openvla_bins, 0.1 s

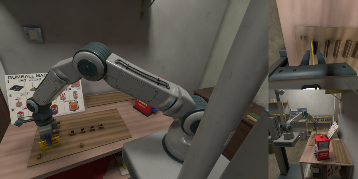R -422 257 652, -9 90 44, -53 -41 74, 24. Base. Camera 615, 9 -89 -45

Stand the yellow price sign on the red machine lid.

128 128 128 128 128 128 0 128 128 128
